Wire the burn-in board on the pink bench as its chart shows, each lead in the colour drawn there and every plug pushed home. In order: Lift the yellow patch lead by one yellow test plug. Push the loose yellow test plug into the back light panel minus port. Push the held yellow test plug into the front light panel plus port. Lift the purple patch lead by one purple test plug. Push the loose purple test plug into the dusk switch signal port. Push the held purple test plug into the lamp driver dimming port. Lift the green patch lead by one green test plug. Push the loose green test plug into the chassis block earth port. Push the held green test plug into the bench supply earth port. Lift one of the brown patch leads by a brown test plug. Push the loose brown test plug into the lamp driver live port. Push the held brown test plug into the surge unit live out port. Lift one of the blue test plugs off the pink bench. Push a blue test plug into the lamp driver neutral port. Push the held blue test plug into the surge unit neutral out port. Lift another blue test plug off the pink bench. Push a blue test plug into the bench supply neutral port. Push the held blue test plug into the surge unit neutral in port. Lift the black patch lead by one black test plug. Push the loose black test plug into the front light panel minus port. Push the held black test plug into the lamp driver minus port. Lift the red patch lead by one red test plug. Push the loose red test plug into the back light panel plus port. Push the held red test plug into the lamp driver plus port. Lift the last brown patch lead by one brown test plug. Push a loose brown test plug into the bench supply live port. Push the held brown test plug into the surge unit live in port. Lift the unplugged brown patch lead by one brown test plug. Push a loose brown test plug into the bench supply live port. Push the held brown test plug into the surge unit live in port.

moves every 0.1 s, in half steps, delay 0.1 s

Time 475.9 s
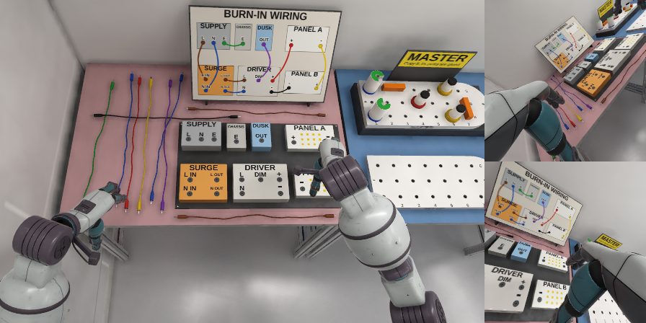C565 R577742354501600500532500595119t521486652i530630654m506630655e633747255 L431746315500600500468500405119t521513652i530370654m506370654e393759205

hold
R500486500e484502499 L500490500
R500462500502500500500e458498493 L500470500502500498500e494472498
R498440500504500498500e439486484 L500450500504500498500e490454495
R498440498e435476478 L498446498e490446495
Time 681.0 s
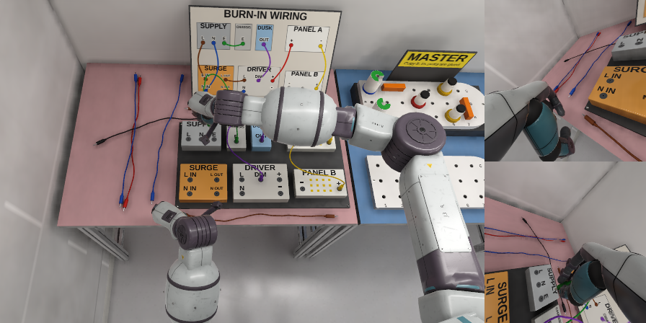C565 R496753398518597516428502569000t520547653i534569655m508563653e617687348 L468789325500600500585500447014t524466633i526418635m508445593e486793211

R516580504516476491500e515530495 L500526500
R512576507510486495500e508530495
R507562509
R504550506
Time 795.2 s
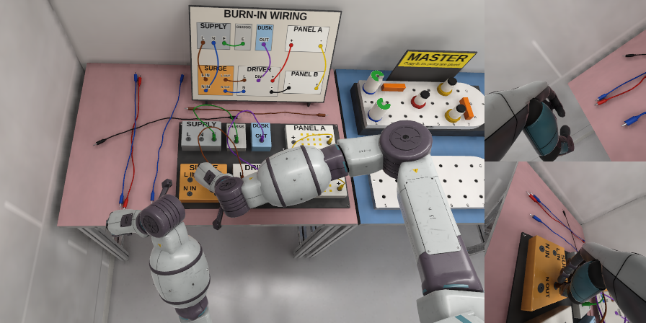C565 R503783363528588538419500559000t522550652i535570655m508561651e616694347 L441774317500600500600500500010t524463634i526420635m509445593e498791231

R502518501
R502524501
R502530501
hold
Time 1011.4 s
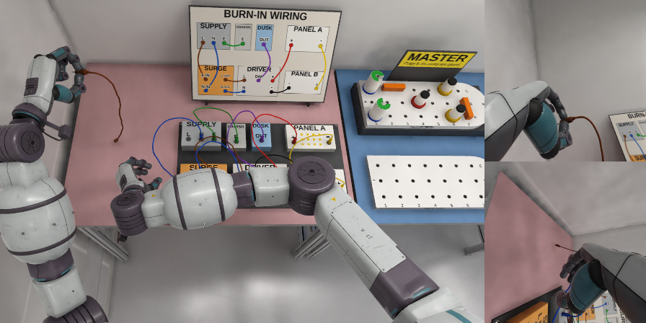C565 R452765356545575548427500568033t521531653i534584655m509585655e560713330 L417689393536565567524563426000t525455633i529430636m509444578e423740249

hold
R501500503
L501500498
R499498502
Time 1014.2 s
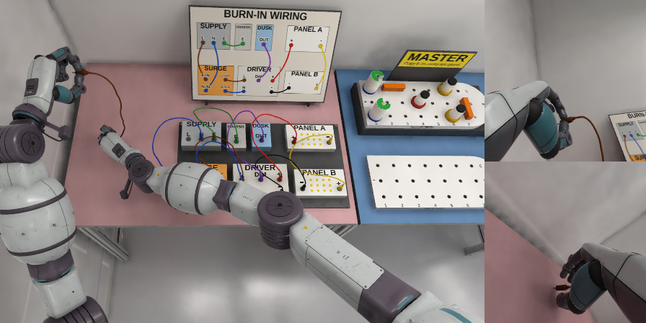C565 R415793399483575563428447544033t521531653i534585655m509585655e543727311 L417689393536565567524563426000t525455633i529430636m509444578e423740249

hold
hold
hold
hold
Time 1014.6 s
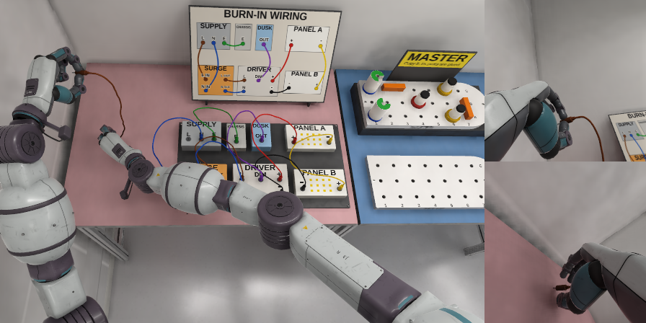C565 R415793399483575563428447544033t521531653i534585655m509585655e543727311 L417689393536565567524563426000t525455633i529430636m509444578e423740249

R503504499
R503508499t500503500i500498500m500498500
Rt500506500i500494500m500495500
Rt500506500m500495500
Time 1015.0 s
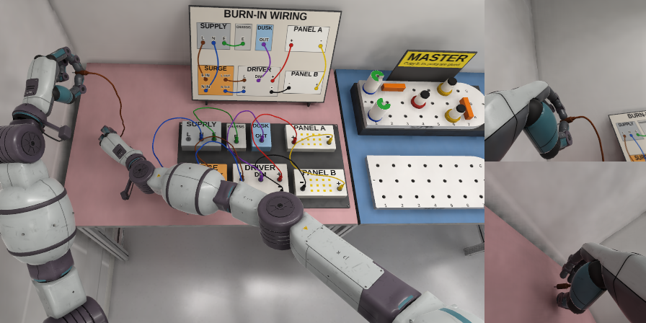C565 R415794399483575563428447544030t521533653i534583655m509583655e543727311 L417689393536565567524563426000t525455633i529430636m509444578e423740249

Rt500505500i500494500m500495500
Rt500504500i500494500m500495500
Rt500504500i500494500m500495500
Rt500504500i500494500m500495500
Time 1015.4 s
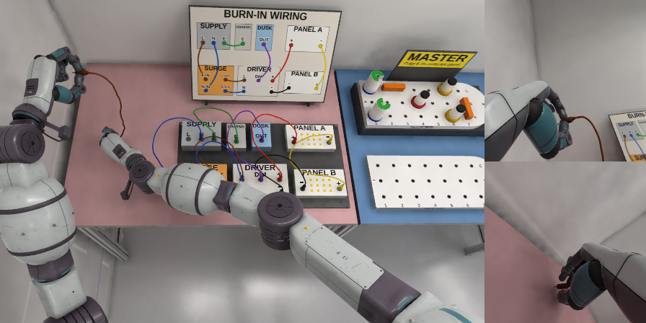C565 R415794399483575563428446544016t521539653i534575655m509577655e543727311 L417689393536565567524563426000t525455633i529430636m509444578e423740249

Rt500504500i500494500m500495500
Rt500505500i500494500m500495500
Rt500505500i500494500m500494500
Rt500502500m500494500
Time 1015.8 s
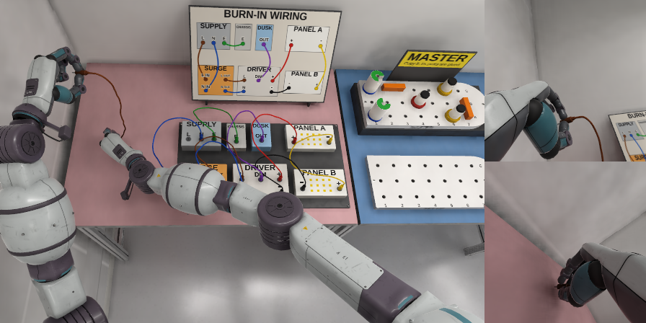C565 R415794399483575563428447544005t521544654i534568655m509571655e543727311 L417689393536565567524563426000t525455633i529430636m509444578e423740249

Rt500503499i499498499m500499499
Rt501507497i499497498m500498497
Rt501512496i499496498m500497497
Rt501510497
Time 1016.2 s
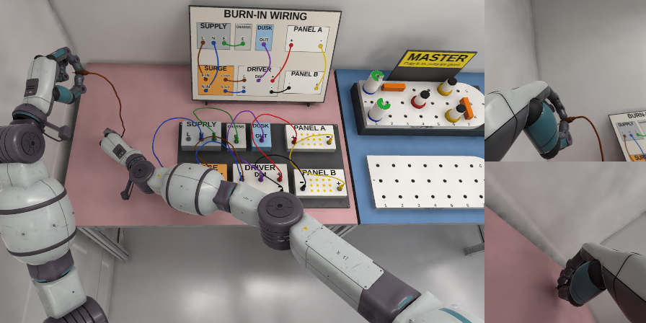C565 R415794399483575563428447544001t522546653i533565654m509570654e543727311 L417689393536565567524563426000t525455633i529430636m509444578e423740249

R500500500t500508498m499495498
hold
hold
R499480502493502495500m500494498
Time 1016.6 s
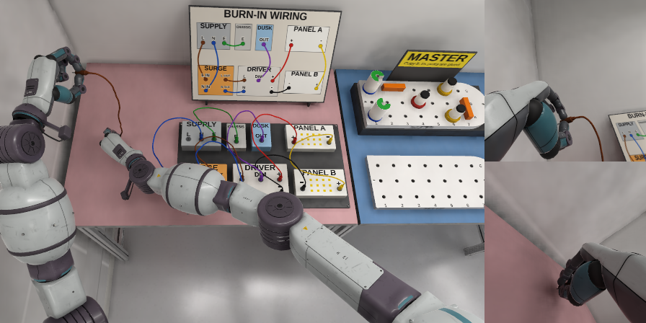C565 R415794399483575563428446544000t522547653i533564654m509570654e543727311 L417689393536565567524563426000t525455633i529430636m509444578e423740249

R499458502486502493500
R498422506479504488500
R504408506470504483500 L503502499
R519400505462506477500 L511514498504496501500
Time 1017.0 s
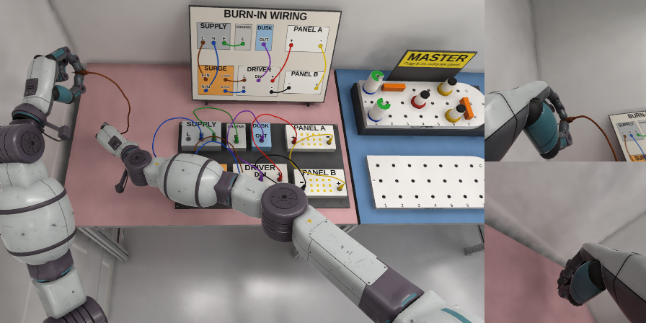C565 R415784400489582556426456551000t522547653i533564654m509569655e545722315 L417689393536565567524563426000t525455633i529430636m509444578e423740249

R545414506456506475500 L523530496508490501500
R571448503458506476500 L540558496513484500500
R592478506463504480500t498508497e556464551 L551572495519478501500
R596498506470504483500e566480548 L558592498525474501500
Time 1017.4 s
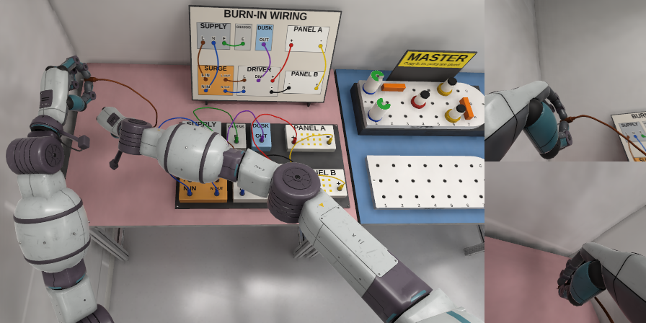C565 R426770399505595531424483563000t522547653i533564654m509569655e548709324 L422696392530560574529568433000t525455633i529430636m509444578e427748245

R590500510479504488500e569492543 L556604499527472502500
R580506504486504493500e569498538 L547604500525472503500
R573506504491502495500e572494535 L536588501521476501500
R569502504e570496530 L525562501516482502500
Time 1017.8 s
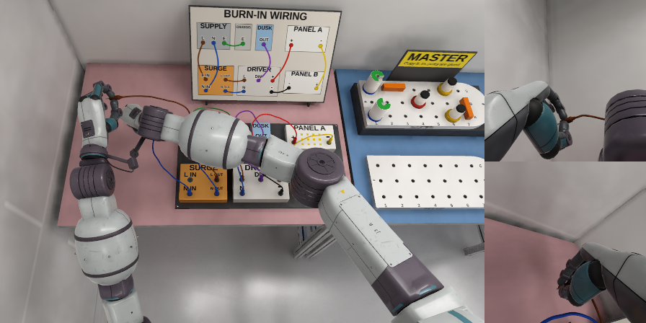C565 R444771400512597519424497565000t522547653i533564654m509569655e563707333 L431716393514546587540578452000t525455633i529430636m509444578e450772239

R567506503e569504526 L516546502511488500500
R565510503t500508498i499497499m500495498 L508524503506492500500
R565508503
R564506505 L500502500
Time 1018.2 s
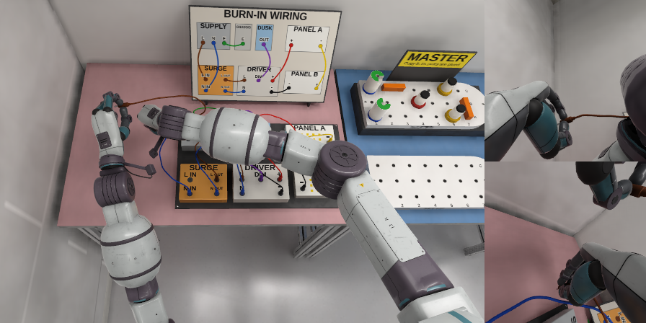C565 R457772400513598518424498565000t522547653i533564654m509569655e577707339 L434723393508540591543581461000t525455633i529430636m509444578e466781238

R565506503
R564506500e565502514
R561504501e563498513
R552502502
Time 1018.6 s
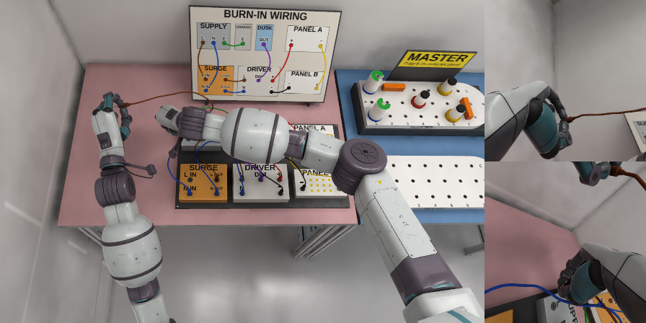C565 R470772400513598518424498565000t522547653i533564654m509569655e591709342 L434723393508540591543581461000t525455633i529430636m509444578e467781238

R542506501
R523502500
hold
hold
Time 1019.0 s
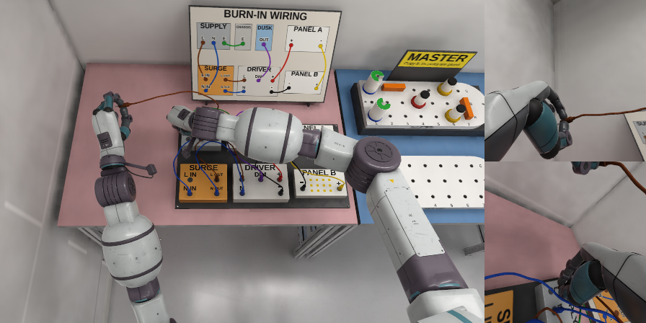C565 R477773400513598518424498565000t522547653i533564654m509569655e601709343 L434723393507540591543581461000t525455633i529430636m509444578e467781238

hold
hold
hold
hold
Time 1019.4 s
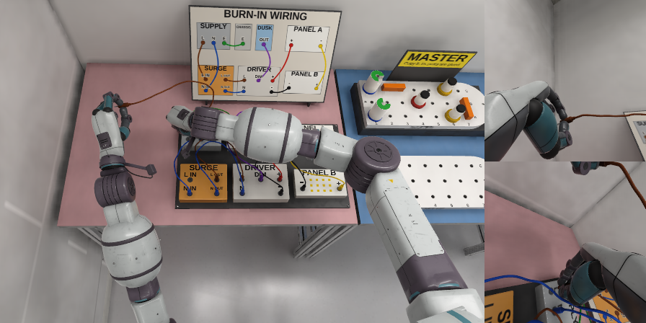C565 R477773400513598517424498565000t522547653i533564654m509569655e600709343 L434723393507540591543581461000t525455633i529430636m509444578e467781238

hold
hold
hold
hold
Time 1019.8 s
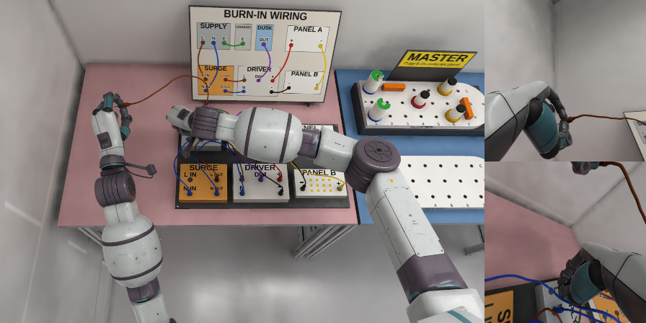C565 R477773400513598517424498565000t522547653i533564654m509569655e600709343 L434723393507540591543581461000t525455633i529430636m509444578e467781238

hold
R499512497
R500524496499500497500
R500528496
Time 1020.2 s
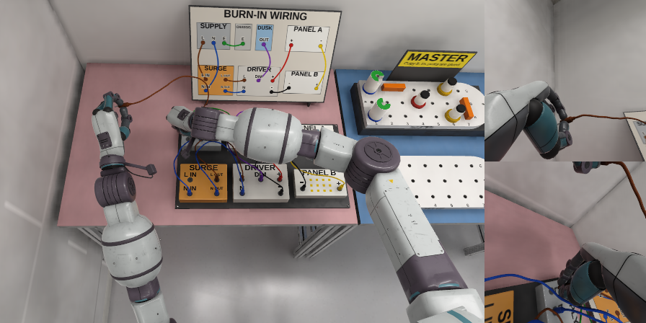C565 R477774400513598517424499566000t522547653i533564654m509569655e600709343 L434723393507540591543581461000t525455633i529430636m509444578e467781238

R497520501499500497500
R499514504
R499512504
R500512504 L500500500
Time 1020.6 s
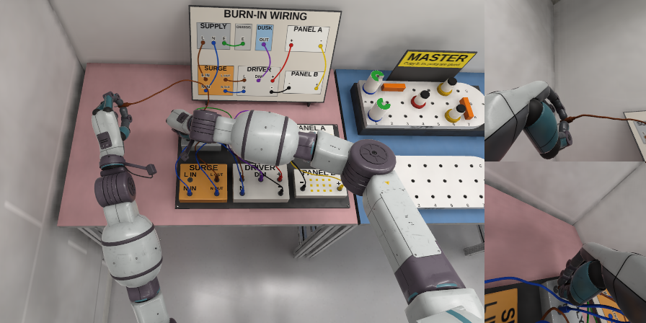C565 R477778400515598516424501566000t522547653i533564654m509569655e598711342 L434723393507540591543581461000t525455633i529430636m509444578e467781238

R500512500
hold
R500504500
hold
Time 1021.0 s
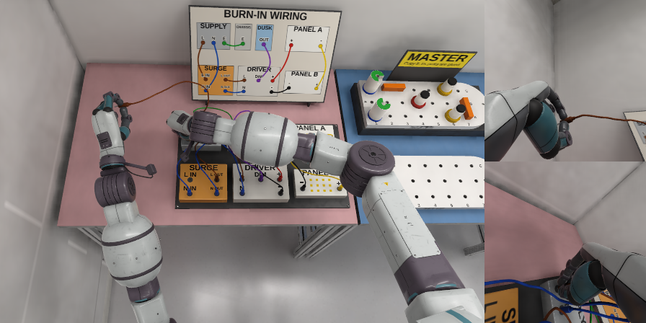C565 R477780400515598516424500565000t522547653i533564654m509569655e598712342 L434723393507540591543581461000t525455633i529430636m509444578e467781238

hold
hold
R503510499t500511496i499496498m499493497
R503516499t501517494i498493497m499491496
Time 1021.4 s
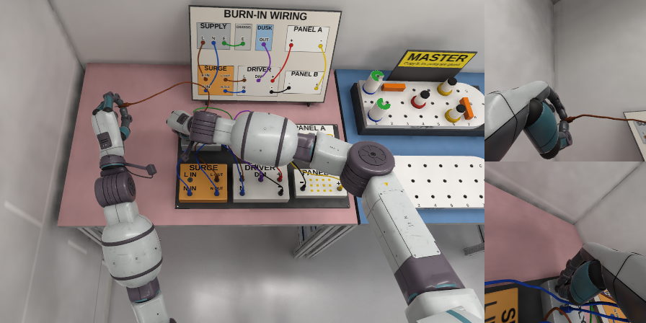C565 R477780400515598517424500565000t522547653i533563654m509569655e598713342 L434723393507540591543581461000t525455633i529430636m509444578e467781238

R504522500t501519493i498492497m499490495
R502522501
R504528500e499506497
R504530500
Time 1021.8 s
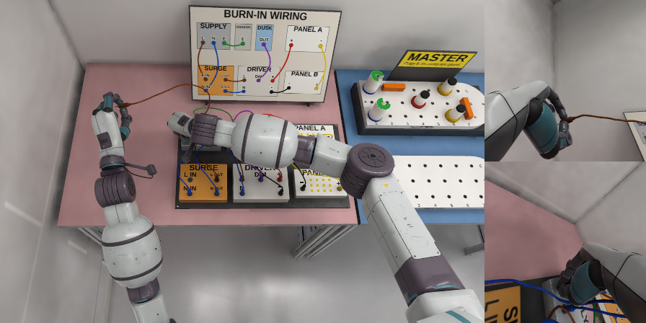C565 R477783400515598517424500565000t522549652i532561653m509569654e598714342 L434723393507540591543581461000t525455633i529430636m509444578e467781238

R504522501
hold
hold
hold
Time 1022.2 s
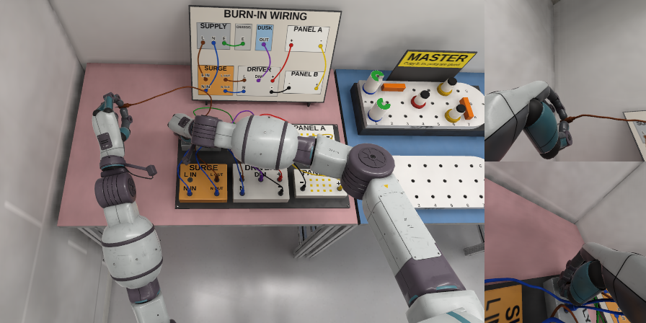C565 R477784400514598517424500565000t522549652i532560653m508569654e598714341 L434723392507540591543581461000t525455633i529430636m509444578e467781238

R503518503
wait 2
R501514503t502514495i499497499m500492497
R502512501t501503498i501507501m500500499
R502508501t500491501i501513502m501508501
R500506500t500487502i501515502m501510501
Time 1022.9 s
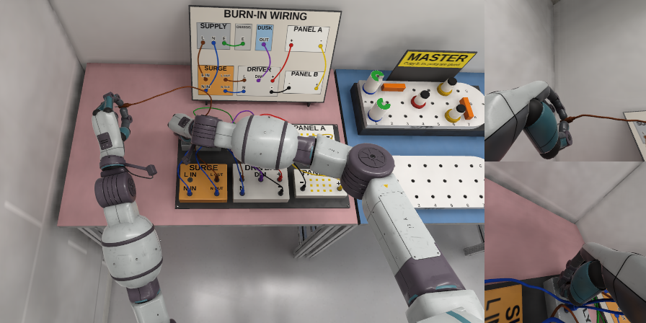C565 R477784400514598517424500565000t521549652i533561653m508570654e598714341 L434723393507540591543581461000t525455633i529430636m509444578e467781238

R499500502t500486502i501513502m501509501
R499496502t500493501i501515502m500506500
R500496500t500498500i500515501m500502500
R500494500i500512500m500499500
